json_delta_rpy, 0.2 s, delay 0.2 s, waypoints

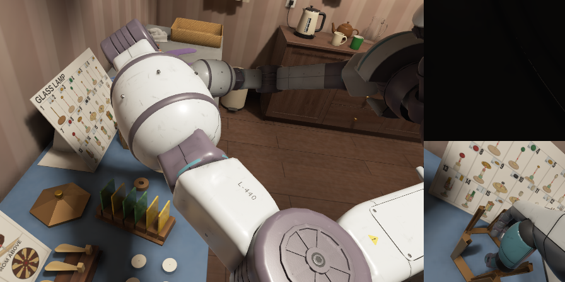R 866 -301 811, 0 0 -100, 100 -10 0, 40, tips 21 28 153, 30 88 155, 6 88 154. L 658 52 1051, 2 3 -100, 85 53 3, 45, tips 22 -26 153, 33 -90 155, 9 -91 155. Base. Camera 618 588 1481, -4 -79 -61, -99 -6 14

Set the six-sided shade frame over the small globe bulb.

{"right": {"position": {"x": 0.0, "y": -0.1, "z": -1.9}, "rotation": {"roll": 0.0, "pitch": -0.1, "yaw": 0.0}, "grip": 0.47, "thumb": {"thumb_x": -3.0, "thumb_y": -17.0, "thumb_z": 0.0}, "index": {"index_x": 0.0, "index_y": 12.0, "index_z": 0.0}, "middle": {"middle_x": -0.3, "middle_y": 0.3, "middle_z": 0.0}}, "left": {"position": {"x": -0.1, "y": 0.1, "z": 0.1}, "rotation": {"roll": 0.3, "pitch": 0.0, "yaw": -0.2}, "grip": 0.38, "thumb": {"thumb_x": -0.1, "thumb_y": 0.2, "thumb_z": 0.0}, "index": {"index_x": 0.0, "index_y": -1.3, "index_z": 0.0}, "middle": {"middle_x": -0.7, "middle_y": -0.3, "middle_z": 0.0}}, "base": {"forward": -0.3, "left": -0.5, "turn_left": 0.0}}
